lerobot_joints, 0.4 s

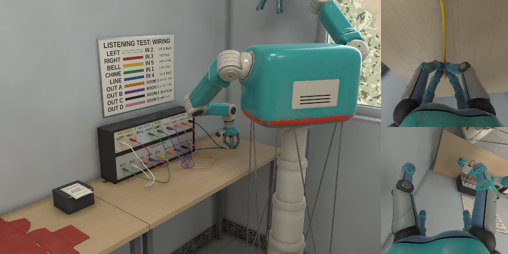R joints 136 27 -88 27 124 -115 -63, 481 -90 1517, 14 10 -98, -17 98 7, 126, tips 0 -73 123, 72 0 123, 0 72 123, -72 0 123. L joints 44 26 -66 78 54 -67 -55, 443 106 811, 7 -17 -98, 39 91 -13, 6, tips 0 8 121, 8 0 122, 0 -11 124, -13 0 124. Torso joints 578. Base. Camera -1316 776 1485, 93 -23 -29, -24 -97 -1
{"right_j1.pos": 135.6, "right_j2.pos": 26.6, "right_j3.pos": -87.6, "right_j4.pos": 26.9, "right_j5.pos": 123.8, "right_j6.pos": -115.0, "right_j7.pos": -62.6, "right_grip.pos": 100, "right_thumb_x.pos": 0.0, "right_thumb_y.pos": -72.6, "right_thumb_z.pos": 123.2, "right_index_x.pos": 72.4, "right_index_y.pos": 0.0, "right_index_z.pos": 123.3, "right_middle_x.pos": 0.0, "right_middle_y.pos": 72.4, "right_middle_z.pos": 123.3, "right_ring_x.pos": -72.4, "right_ring_y.pos": 0.0, "right_ring_z.pos": 123.3, "left_j1.pos": 44.3, "left_j2.pos": 25.8, "left_j3.pos": -65.8, "left_j4.pos": 78.4, "left_j5.pos": 53.7, "left_j6.pos": -67.4, "left_j7.pos": -55.2, "left_grip.pos": 5, "left_thumb_x.pos": 0.0, "left_thumb_y.pos": 7.7, "left_thumb_z.pos": 121.5, "left_index_x.pos": 8.5, "left_index_y.pos": 0.0, "left_index_z.pos": 121.9, "left_middle_x.pos": 0.0, "left_middle_y.pos": -11.5, "left_middle_z.pos": 123.9, "left_ring_x.pos": -12.8, "left_ring_y.pos": 0.0, "left_ring_z.pos": 123.5, "t1.pos": 578.3, "forward.pos": 0.0, "left.pos": 0.0, "turn_left.pos": 0.0}

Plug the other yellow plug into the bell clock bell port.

{"right_j1.pos": 135.6, "right_j2.pos": 26.6, "right_j3.pos": -87.6, "right_j4.pos": 26.9, "right_j5.pos": 123.8, "right_j6.pos": -115.0, "right_j7.pos": -62.5, "right_grip.pos": 100, "right_thumb_x.pos": 0.0, "right_thumb_y.pos": -72.5, "right_thumb_z.pos": 123.2, "right_index_x.pos": 72.3, "right_index_y.pos": 0.0, "right_index_z.pos": 123.3, "right_middle_x.pos": 0.0, "right_middle_y.pos": 72.3, "right_middle_z.pos": 123.3, "right_ring_x.pos": -72.3, "right_ring_y.pos": 0.0, "right_ring_z.pos": 123.3, "left_j1.pos": 44.8, "left_j2.pos": 26.5, "left_j3.pos": -65.4, "left_j4.pos": 80.1, "left_j5.pos": 54.2, "left_j6.pos": -68.8, "left_j7.pos": -54.5, "left_grip.pos": 0, "left_thumb_x.pos": 0.0, "left_thumb_y.pos": -4.4, "left_thumb_z.pos": 113.4, "left_index_x.pos": -10.6, "left_index_y.pos": 0.0, "left_index_z.pos": 108.8, "left_middle_x.pos": 0.0, "left_middle_y.pos": 12.6, "left_middle_z.pos": 107.9, "left_ring_x.pos": 11.2, "left_ring_y.pos": 0.0, "left_ring_z.pos": 108.5, "t1.pos": 578.2, "forward.pos": -0.2, "left.pos": 0.1, "turn_left.pos": 0.0}
